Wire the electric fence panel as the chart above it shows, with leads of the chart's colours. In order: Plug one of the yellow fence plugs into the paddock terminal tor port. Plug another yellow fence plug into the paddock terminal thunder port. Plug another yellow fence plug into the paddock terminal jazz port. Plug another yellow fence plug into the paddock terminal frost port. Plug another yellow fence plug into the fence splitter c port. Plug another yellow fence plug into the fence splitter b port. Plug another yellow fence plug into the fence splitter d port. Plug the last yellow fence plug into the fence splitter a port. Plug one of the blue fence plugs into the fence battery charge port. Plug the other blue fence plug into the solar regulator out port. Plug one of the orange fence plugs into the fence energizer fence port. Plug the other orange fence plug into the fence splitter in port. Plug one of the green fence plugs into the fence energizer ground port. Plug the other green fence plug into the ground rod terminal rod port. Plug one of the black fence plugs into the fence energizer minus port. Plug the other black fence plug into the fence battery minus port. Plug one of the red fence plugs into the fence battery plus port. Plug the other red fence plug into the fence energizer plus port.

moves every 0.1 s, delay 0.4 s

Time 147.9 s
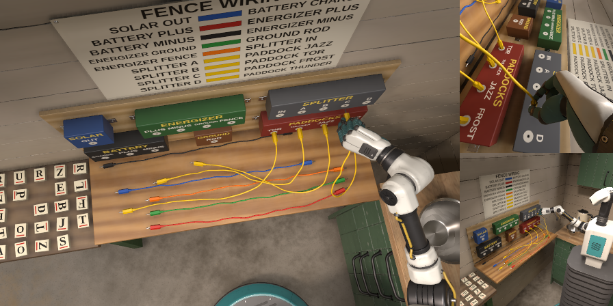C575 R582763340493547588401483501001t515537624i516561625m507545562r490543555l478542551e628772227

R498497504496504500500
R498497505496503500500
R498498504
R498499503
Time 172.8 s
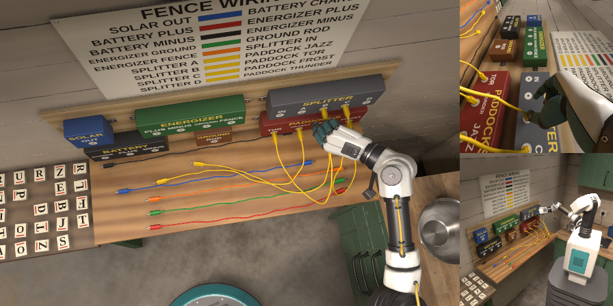C575 R559757332472556578406469488014t515527624i515567626m506543570r490541563l479539558e597742220

R452491478503485498500m500500502r500499501
R451492478503486497500
R452492479503486497500
R452492479503485497500
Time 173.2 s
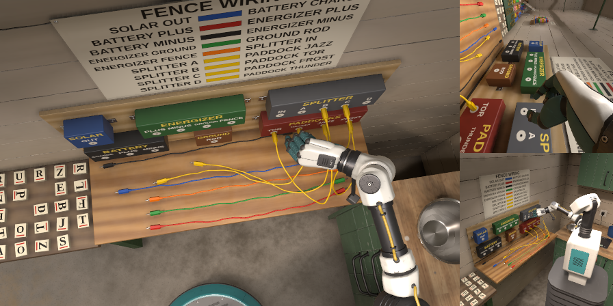C575 R539755323459554573409474468013t515527624i515567626m507543572r490541565l478539559e596744220

R452493480503485497500
R452493480503486497500
R454492480503487498500
R471494487502491499500
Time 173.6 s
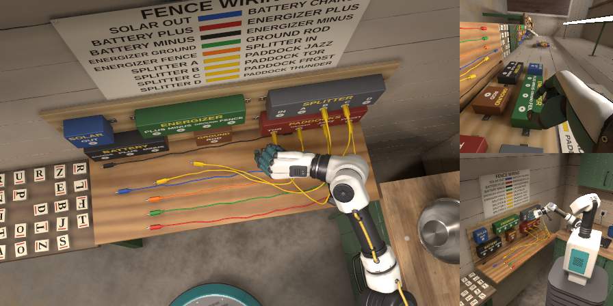C575 R519752313446553566417479449013t515527624i515567626m507543574r490540566l478539559e588753226

R489497494
hold
hold
hold
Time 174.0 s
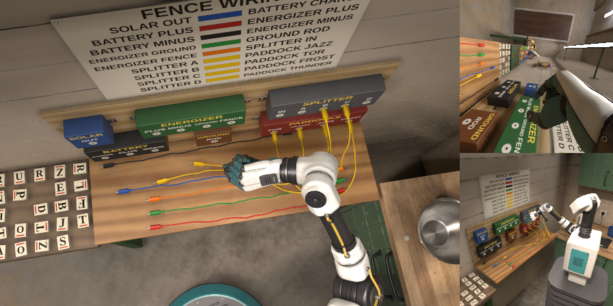C575 R499750304436552556428485432013t515527624i515567626m507543574r490540566l478539559e575763232

R498498499 B501500499
B506499492
B515498479
B526497464
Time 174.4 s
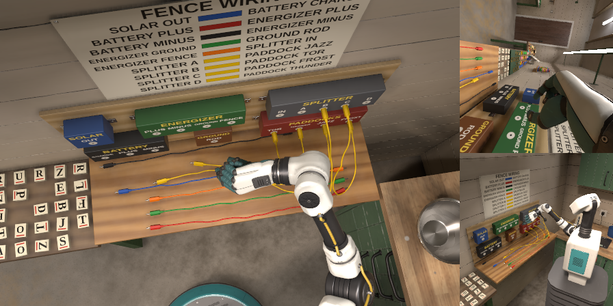C575 R500750304435552555429485431013t515527624i515567626m507543574r490540566l478539559e575763233

B534495453
B539494446
B539493445
B537494448
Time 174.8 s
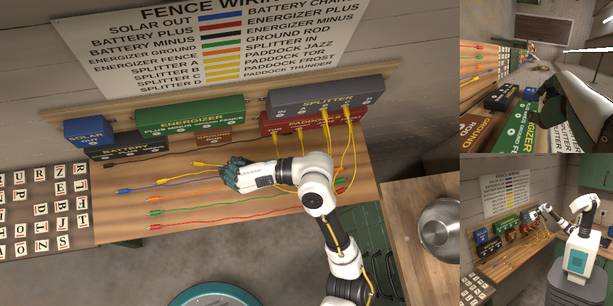C575 R507749307439552559425485436013t515527624i515567626m507543574r490540566l478539559e578763233

B531495456
B522497469
R498496495501500499500 B511498484
hold
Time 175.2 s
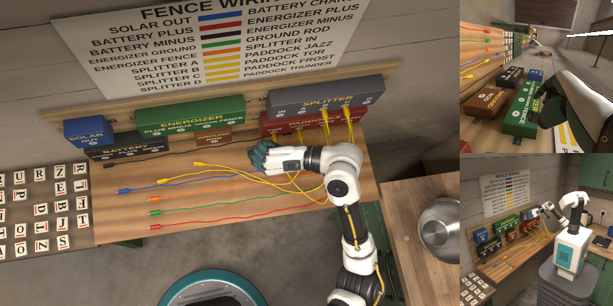C575 R527750321449553568416485449013t515527624i515567626m507543574r490540566l478539559e586763234

hold
hold
hold
hold
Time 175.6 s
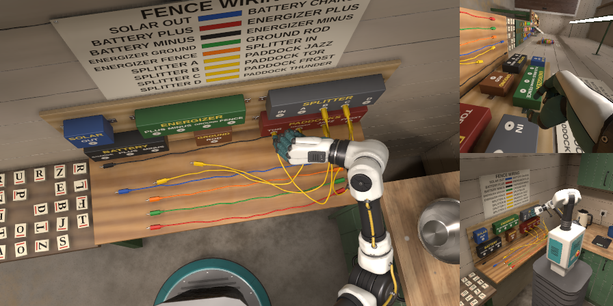C575 R536750324454552571413485454013t515527624i515567626m507543574r490540566l478539559e590762233

hold
hold
hold
hold
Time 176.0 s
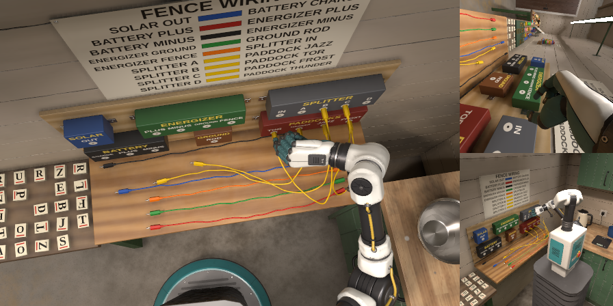C575 R536749323453552571413486454013t515527624i515567626m507543574r490540566l478539559e589763234

R480510495501495499500t500499500i500501500
R462522491501491499500
R452528490501489499500
R453528490501489498500
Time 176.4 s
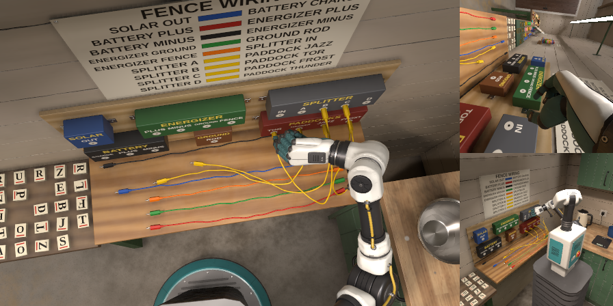C575 R536750324453552571413485454013t515527624i515567626m507543574r490540566l478539559e589763234

R454528490501489498500
R454528490501489498500
R454528490502488498500
R454528489501488498500
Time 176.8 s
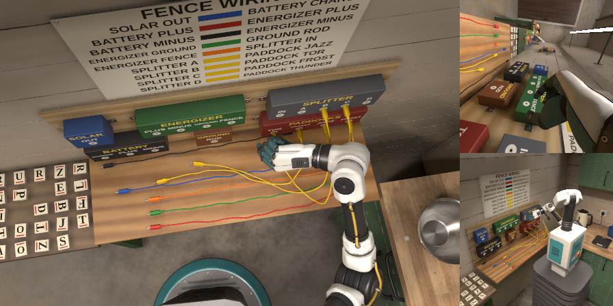C575 R521759320446552566419487443015t515526624i515568626m507543574r490540566l478539559e576775237

R454527489501489498500
R454527490501489498500
R454527490501489498500
R454528490501489498500
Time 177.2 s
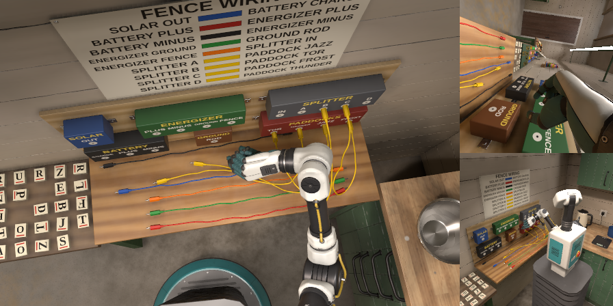C575 R501772315437552557429491430015t515526624i515568626m507543574r490540566l478539559e556787240

R454527490501489498500
R454528489501489498500
R455528491502489498500
R457528492502489498500
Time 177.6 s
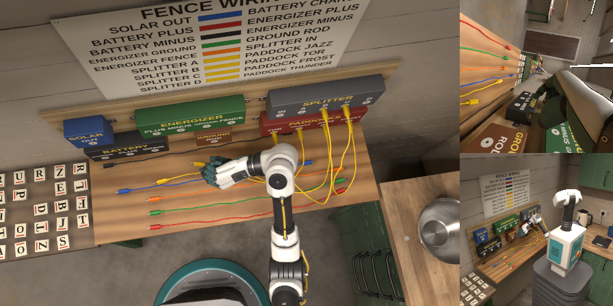C575 R482784311429553547441494419015t515526624i515568626m507543574r490540566l478539559e533793239

R459528495501490498500
R464529498501492498500
R475532507501495498500
R487532514
